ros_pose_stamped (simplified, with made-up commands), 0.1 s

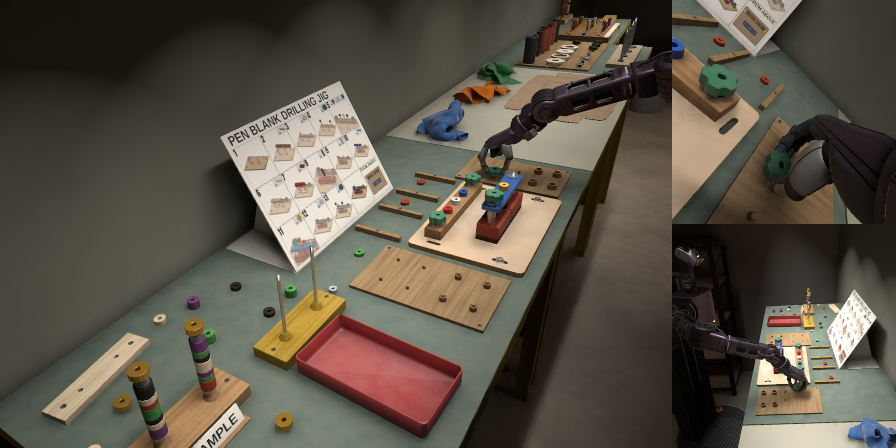R 643 -209 21, 0 0 -100, 96 29 0, 26, tips 13 20 104, 20 57 105, 5 61 105, -8 36 47, -18 35 42. Base. Camera -35 866 588, 67 -54 -51, -65 -76 -5
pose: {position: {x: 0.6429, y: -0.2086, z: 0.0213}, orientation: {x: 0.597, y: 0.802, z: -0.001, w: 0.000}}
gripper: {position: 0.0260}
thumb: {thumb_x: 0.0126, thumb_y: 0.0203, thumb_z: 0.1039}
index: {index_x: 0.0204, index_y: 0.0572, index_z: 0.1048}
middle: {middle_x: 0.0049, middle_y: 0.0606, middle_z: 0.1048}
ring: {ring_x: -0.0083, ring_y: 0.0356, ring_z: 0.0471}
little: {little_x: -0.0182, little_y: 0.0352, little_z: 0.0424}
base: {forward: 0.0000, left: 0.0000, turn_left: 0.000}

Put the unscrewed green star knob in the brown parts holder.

pose: {position: {x: 0.6430, y: -0.2078, z: 0.0168}, orientation: {x: 0.597, y: 0.802, z: -0.001, w: 0.001}}
gripper: {position: 0.0111}
thumb: {thumb_x: 0.0131, thumb_y: 0.0338, thumb_z: 0.1003}
index: {index_x: 0.0197, index_y: 0.0527, index_z: 0.1038}
middle: {middle_x: 0.0049, middle_y: 0.0526, middle_z: 0.1023}
ring: {ring_x: -0.0084, ring_y: 0.0349, ring_z: 0.0478}
little: {little_x: -0.0179, little_y: 0.0352, little_z: 0.0423}
base: {forward: 0.0002, left: -0.0001, turn_left: 0.000}
